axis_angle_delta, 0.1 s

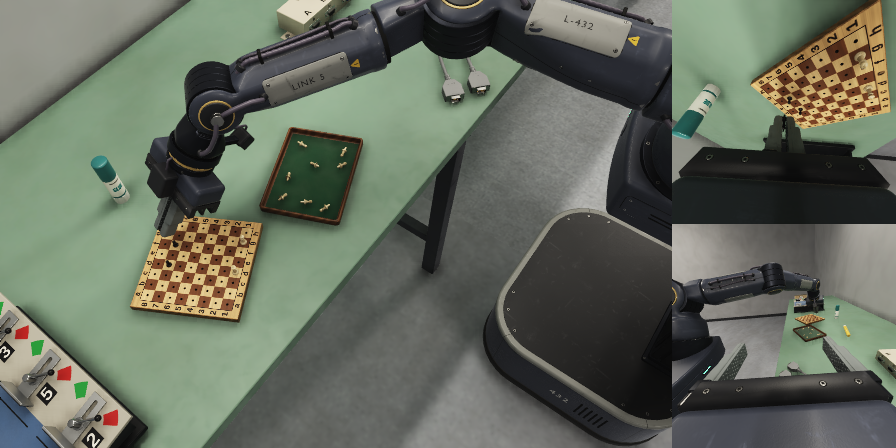R 454 -62 215, -9 99 -7, 100 8 -2, 110. L 621 639 66, 21 51 -83, -97 23 -10, 5. Camera 134 809 755, 36 -39 -85, -79 -61 -5

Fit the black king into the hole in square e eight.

right position: 0.0 0.0 0.0; rotation: 0.54 -0.72 0.43 0.1
left position: 0.2 1.3 -0.9; rotation: 0.71 0.63 -0.31 4.8; gripper: 0.3
